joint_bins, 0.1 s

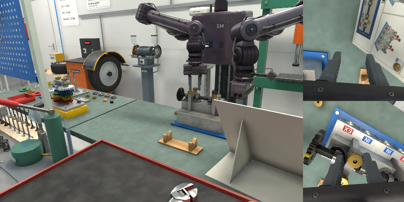R joints 111 15 -105 121 -71 12 163, 335 -7 1046, 0 0 -100, -54 84 0, 33. L joints 110 46 -118 92 -76 13 43, 523 278 1039, 0 0 -100, 100 0 0, 42. Torso joints 815. Base. Camera 1321 496 1360, -74 -59 -32, -61 79 -5

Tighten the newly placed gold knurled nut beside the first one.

132 127 124 129 133 129 87 76 128 128 128 128 128 128 128 96 128 128 128 128
